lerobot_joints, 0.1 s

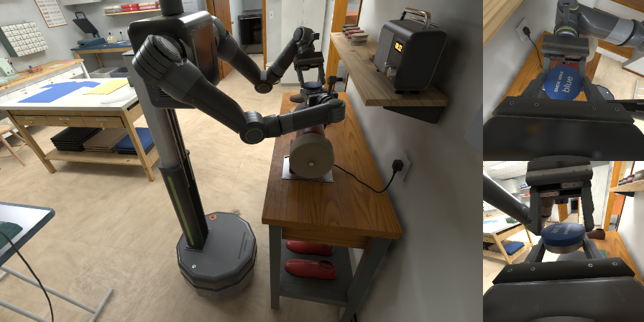R joints 42 -14 58 82 -92 99, 520 164 1189, -34 94 -1, 94 34 0, 69. L joints 32 26 114 -111 104 -27, 522 162 1224, 23 -65 -72, -94 -34 0, 76. Torso joints 915. Camera 460 -817 1553, -22 78 -59, 97 20 -9
{"right_j1.pos": 41.8, "right_j2.pos": -14.5, "right_j3.pos": 58.2, "right_j4.pos": 82.3, "right_j5.pos": -92.3, "right_j6.pos": 98.6, "right_grip.pos": 63, "left_j1.pos": 31.7, "left_j2.pos": 25.7, "left_j3.pos": 113.9, "left_j4.pos": -110.6, "left_j5.pos": 104.0, "left_j6.pos": -27.0, "left_grip.pos": 69, "t1.pos": 915.4}

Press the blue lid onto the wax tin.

{"right_j1.pos": 41.8, "right_j2.pos": -14.5, "right_j3.pos": 58.2, "right_j4.pos": 82.3, "right_j5.pos": -92.3, "right_j6.pos": 98.6, "right_grip.pos": 54, "left_j1.pos": 30.7, "left_j2.pos": 25.0, "left_j3.pos": 113.7, "left_j4.pos": -111.7, "left_j5.pos": 103.6, "left_j6.pos": -28.2, "left_grip.pos": 60, "t1.pos": 915.4}
